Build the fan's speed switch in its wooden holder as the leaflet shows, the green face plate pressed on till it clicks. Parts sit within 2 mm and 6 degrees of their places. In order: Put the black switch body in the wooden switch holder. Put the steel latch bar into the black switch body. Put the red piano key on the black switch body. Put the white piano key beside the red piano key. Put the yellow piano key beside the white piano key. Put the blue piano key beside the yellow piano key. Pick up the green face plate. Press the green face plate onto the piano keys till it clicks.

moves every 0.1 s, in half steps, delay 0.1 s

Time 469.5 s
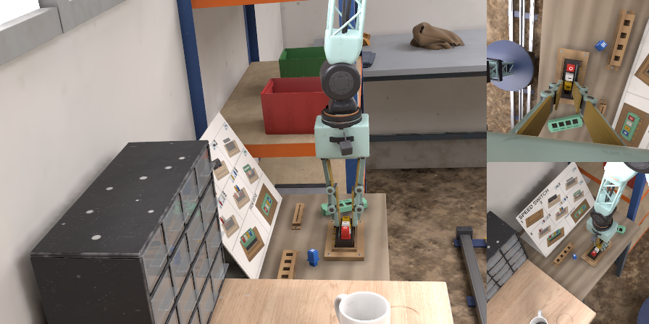C523 R542684583500600500401500516028e569485582

R500484500
R500474500500502500503
R498466496500504500500
R489464488500508500500
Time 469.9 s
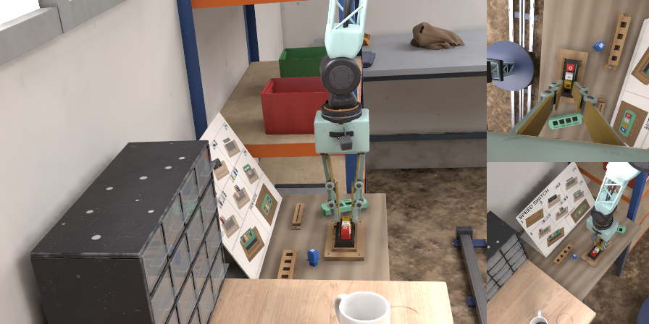C523 R542680583500600500402500518031e574481582

R470472467501520498500
R451482444501536498500
R431498421500550500500
R423508410500558500500
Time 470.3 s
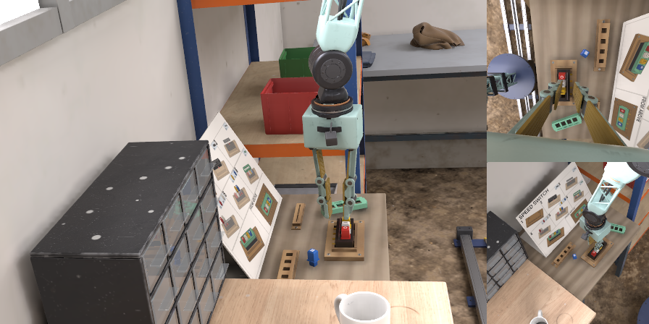C523 R533675572500600501408500540031e574480573

R426524417497554501500
R440532432497544501500
R464532458498526503500
R482528477498512503500
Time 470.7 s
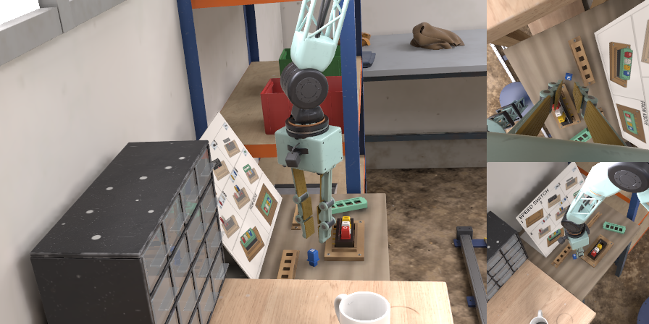C523 R520681558502600501426500567031e567488563

R496518495
R498512499
hold
hold
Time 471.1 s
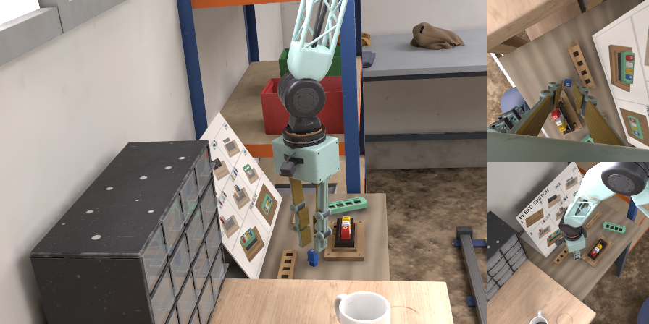C523 R520684557500600500427500568031e565490563

R502500501
hold
hold
hold
R500500500500502500500
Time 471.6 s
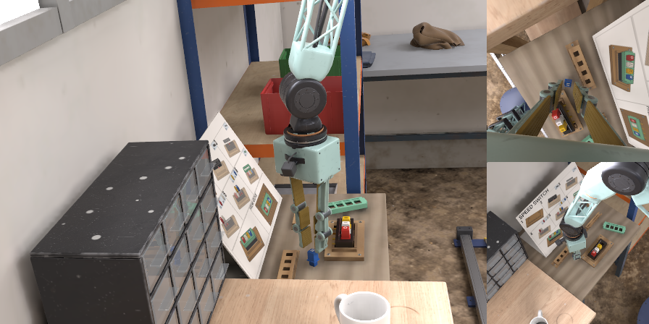C523 R520684557500600500426500568031e565490563

R500502500
R500508500
R500512500
R500516500
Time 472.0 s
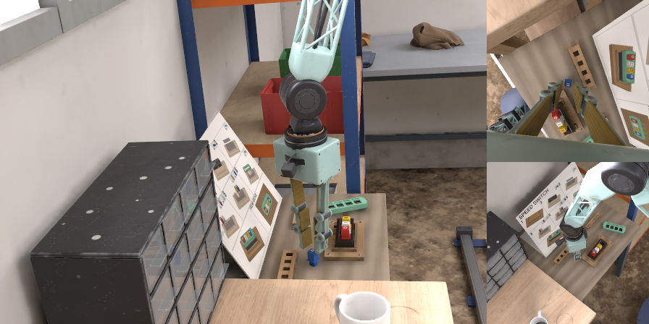C523 R520685557500600500427500568031e564491563

R500518500
R500520500
R500516500
R500508500
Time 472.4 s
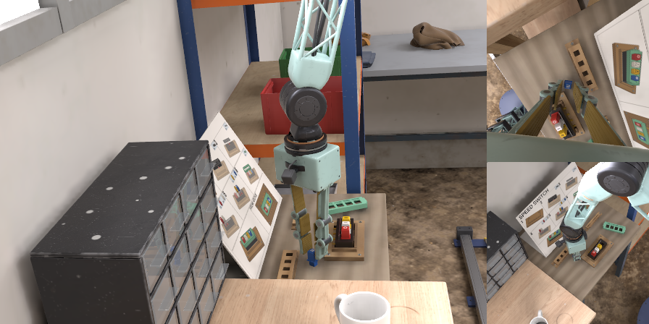C523 R520689557500600500427500568031e561494562

R500504500
hold
R500500500500500500477
hold
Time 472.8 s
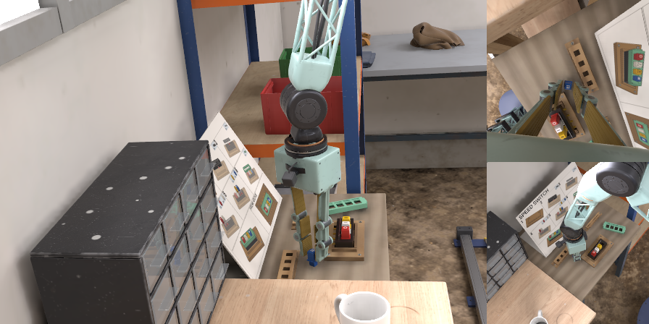C523 R520689557500600500427500568030e561494562

hold
hold
hold
hold
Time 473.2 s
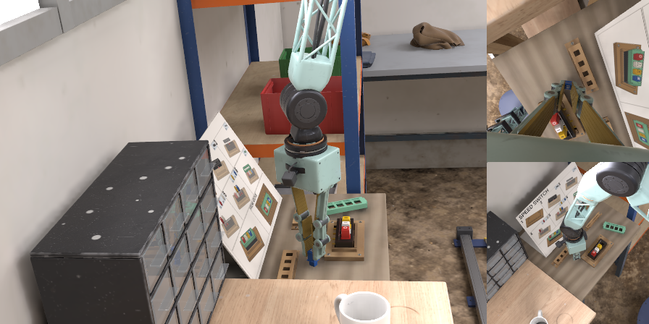C523 R520689557500600500427500568017e561494562

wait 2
R500496500
R502488501
R502470504
R506452509500496500500
R517434524500486500500
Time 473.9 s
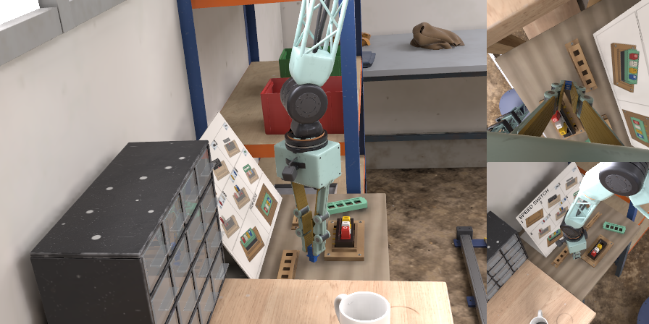C523 R521683558500600500426500568017e565490563

R533428544498476499500
R553436571499464497500
R565452586499454497500
R570474595502450497500
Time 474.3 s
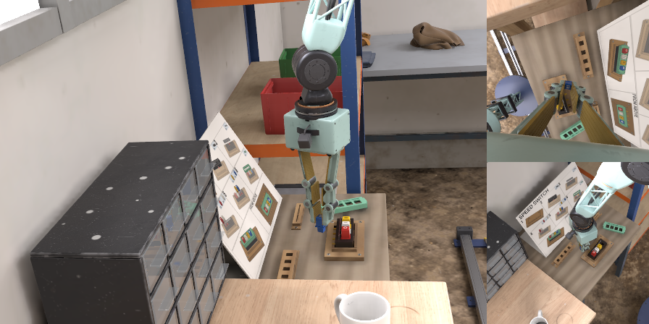C523 R530670571499600499412499548017e578477574

R569492594502452497500
R557510576502460497500
R543520557502470497500
R524532531505482496500
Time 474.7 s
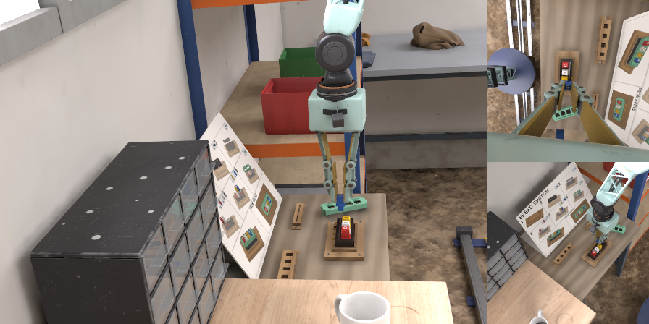C523 R542671587499600498402499520017e582475586

R511540512
R502540501504498498500
R500532500
R500520500
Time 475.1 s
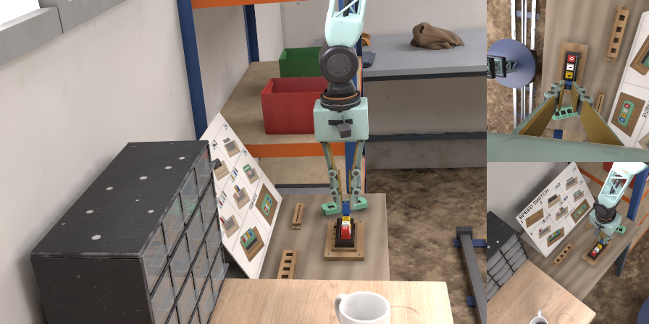C523 R543678589501600500401501517017e575480586

R500510500
hold
hold
hold
hold
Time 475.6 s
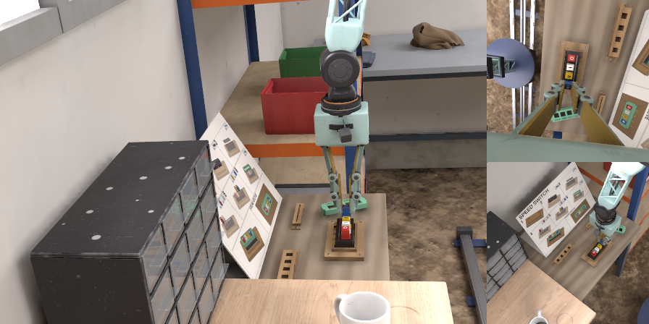C523 R543679589500600500401500517017e574481586

hold
R500502500
R502504501
R502508501
R500510500
R500514500
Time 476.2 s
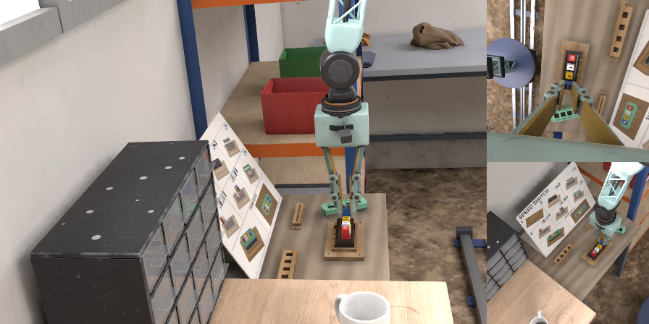C523 R543680589500600500401500517017e573482586

R500516500
R500516500
R500514500
hold
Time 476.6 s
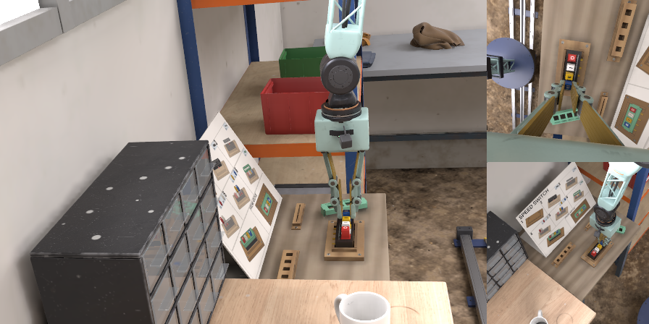C523 R543684589501600500401500517017e570484587

R500504500
hold
hold
R500502500500500500511
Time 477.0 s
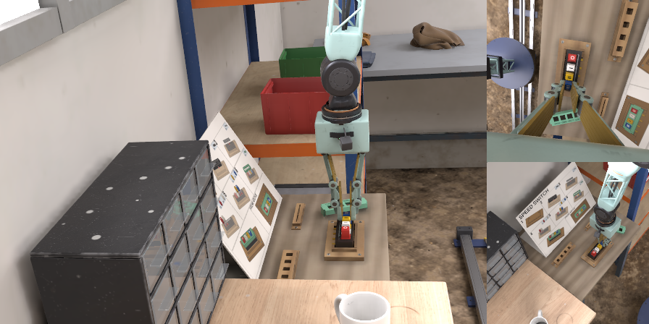C523 R543684589500600500401500517017e570485587

hold
hold
hold
hold
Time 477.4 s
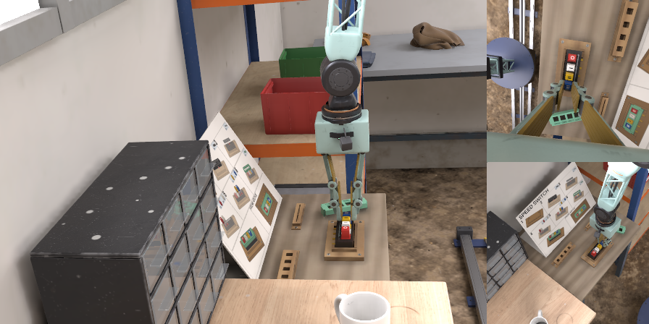C523 R543684589500600500401500517028e570485587

hold
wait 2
R500498500
R500496500
R500488500
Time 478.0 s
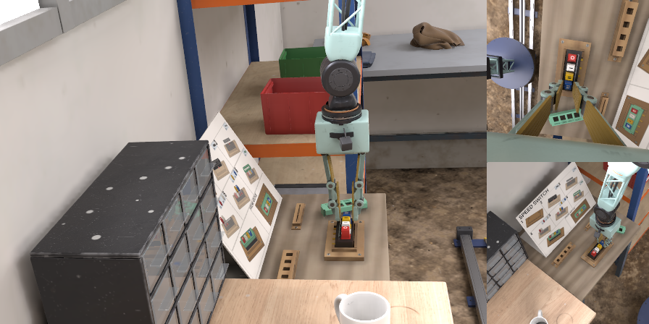C523 R543684589500600500401500517028e570485587

R500478500
R500470500500502500500
R501466503500506500528
R501470516500518500500
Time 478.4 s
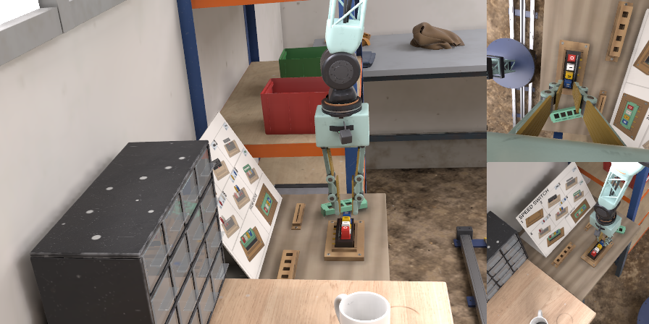C523 R543678589500600500402500519028e575480586

R503476531500532500500
R503488546500550500500
R503498558500566500500
R504512564500574500500
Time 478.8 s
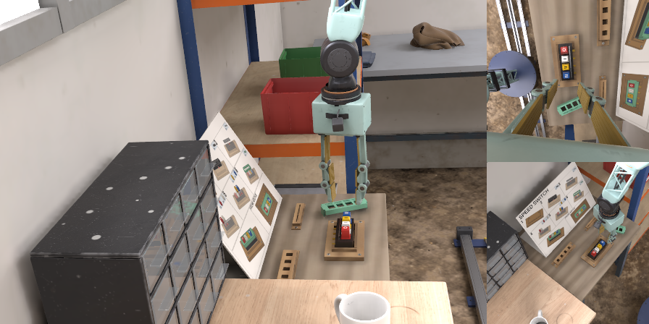C523 R544675598500600500414500550056e578478593

R505522567500576500500
R505532567501576498500
R505538567501574498500
R505538557503566499500
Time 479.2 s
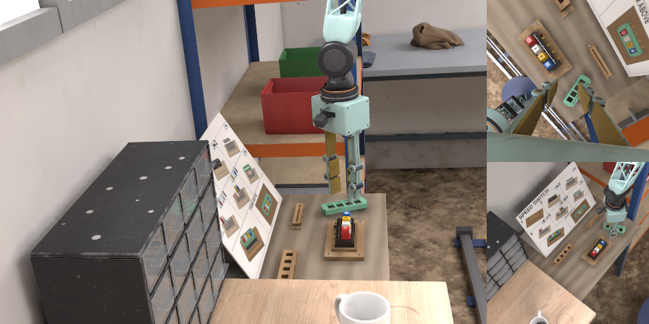C523 R545681611500600499453501588056e575483605

R504532547503554499500
R504520529504534501500
R500510517503518502500
R501502506502506501500
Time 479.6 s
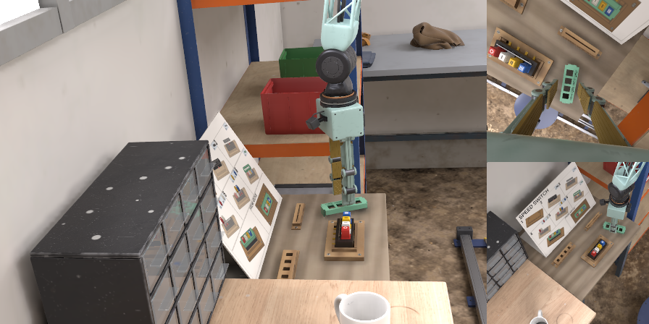C523 R545686618500600499480501598056e572487611

hold
hold
hold
hold
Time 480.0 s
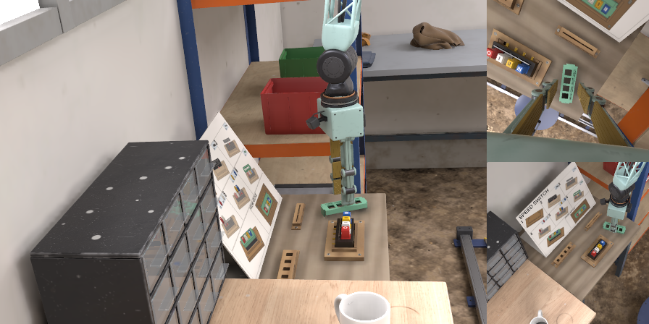C523 R545686619500600499480501598056e572487611

R500502500
R500504500
R500508500
R500514500
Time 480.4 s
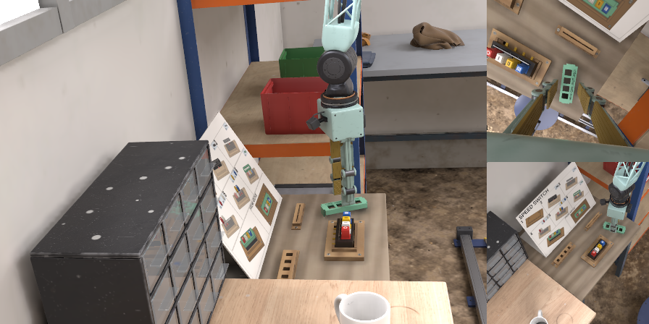C523 R545687619500600500480500598056e572487611

R500518500
R498522499
R500520500
R500516500
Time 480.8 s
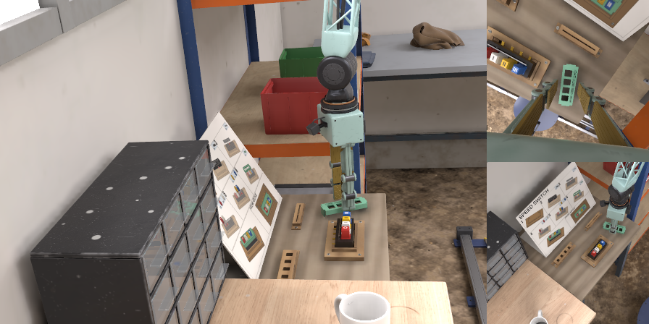C523 R545691619500600500480500598056e568491612

R500510500
hold
R500502500
hold
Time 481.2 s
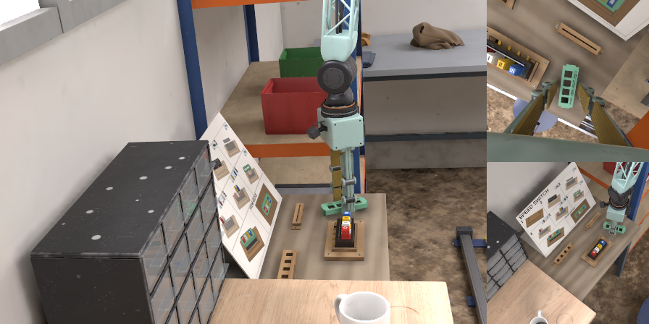C523 R545692619500600500480500598056e567492612

R500500500500500500472
hold
hold
hold
hold
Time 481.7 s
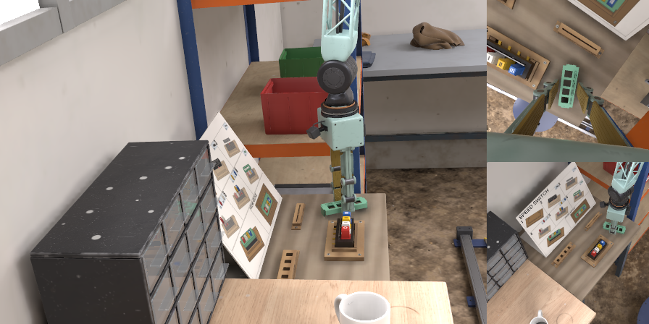C523 R545692619500600500480500598039e567492612

hold
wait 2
R500496500
R501486498500498500500
R500466493500494500500
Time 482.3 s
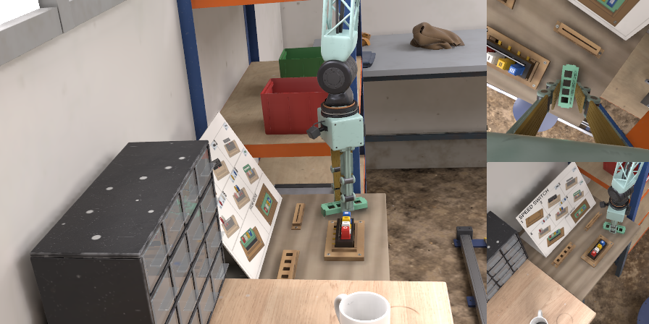C523 R545692619500600500480500598039e568491612

R498446482500484500500
R494430459501466498500
R490426437501446498500
R489438417499430497500
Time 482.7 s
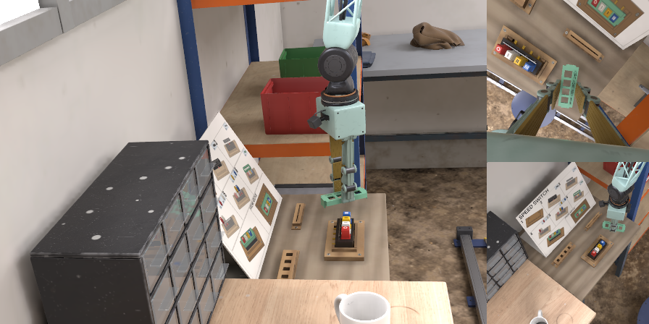C523 R545680613500600500463500593039e577480602

R489456407498422499500
R487478403497418498500
R487494403496418499500
R485506412496424499500
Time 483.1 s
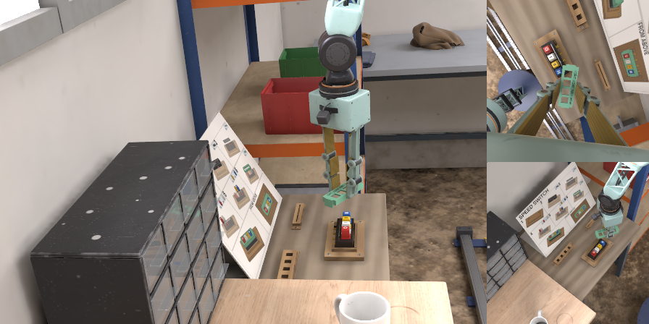C523 R542672594500600502419499559039e580476587

R490512423496432499500
R493518444496452499500
R497526466497472501500
R497528486497488501500
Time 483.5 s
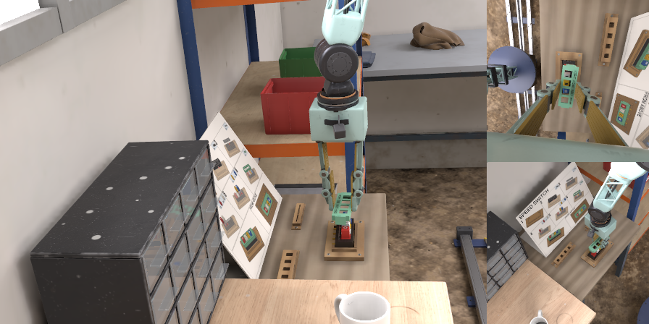C523 R540675580501600501402500520039e576479578

R501524496497496501500
R500514500
R500508500
hold
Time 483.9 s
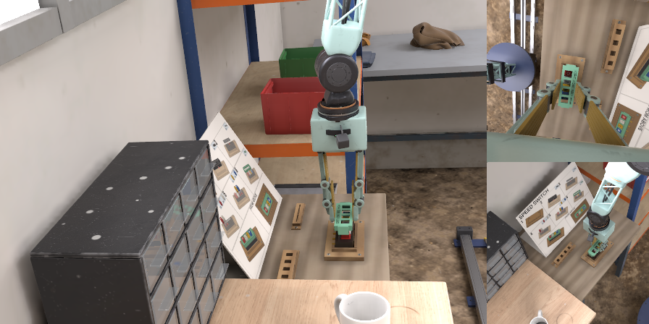C523 R540679579501600500401501517039e573481579

hold
hold
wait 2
R500502500
R502504501
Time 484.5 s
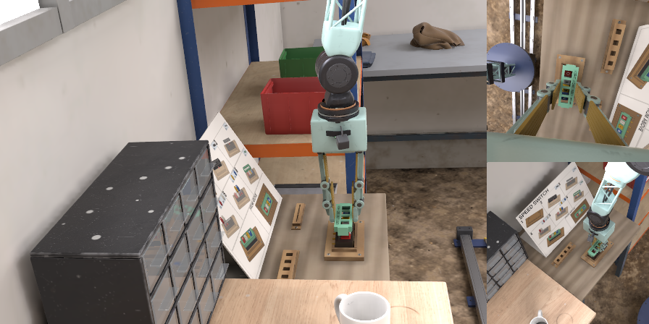C523 R540679579500600500401500517039e573481579

R502508501
R500514500
R500520500
R500522500
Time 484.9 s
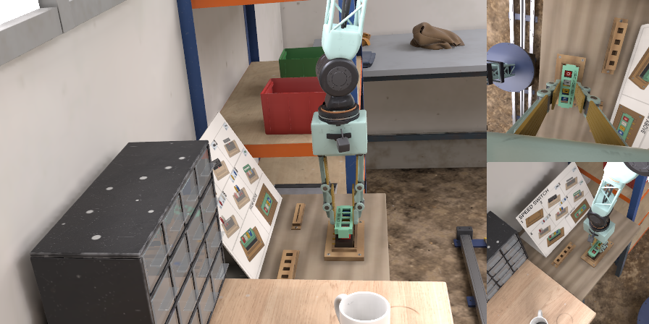C523 R540682579501600500401501517039e571483579

R500520500
R500518500
R500512500
hold
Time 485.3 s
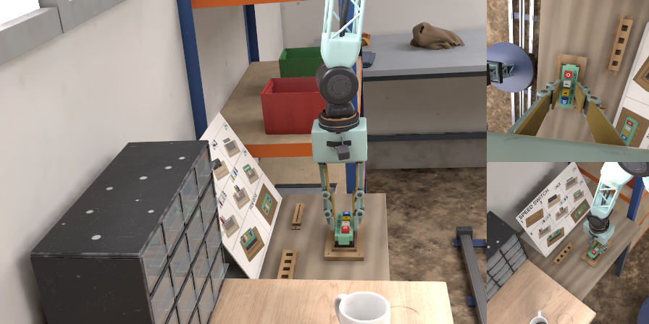C523 R540685579500600500401500517039e568486579

R500502500
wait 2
R500504500
R500508500
R500512500
R500516500
R500518500
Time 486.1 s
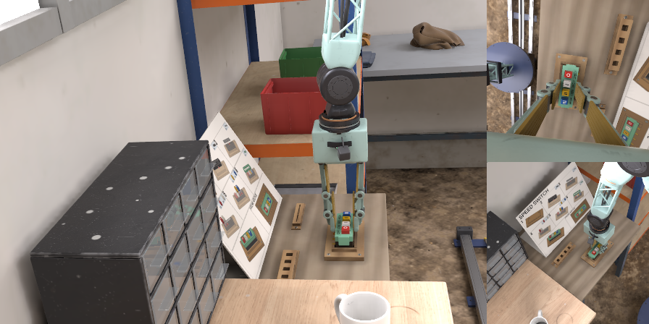C523 R540686579500600500401500517039e568486579

R500520500
R500520500
R500522500
hold
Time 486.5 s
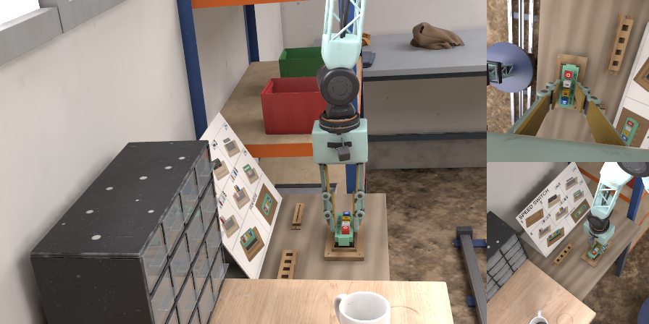C523 R540686579500600500401500517039e567487579

hold
R500518500
R500514500
R500506500
